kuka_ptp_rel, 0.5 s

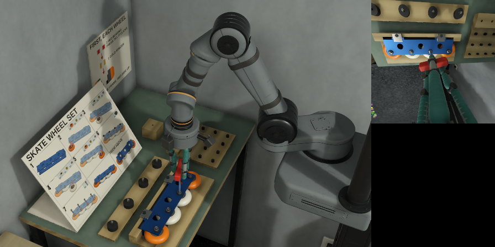R joints -33 18 23 136 -11 24 -31, 447 146 157, 1 -3 -100, 70 -72 3, 30. Torso joints 899. Base. Camera -27 1135 1304, 32 -68 -66, -90 -43 1

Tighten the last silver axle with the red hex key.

PTP_REL {A1 -2.37, A2 2.68, A3 0.49, A4 -0.93, A5 -1.48, A6 1.01, A7 12.16}
GRIP(0.0)
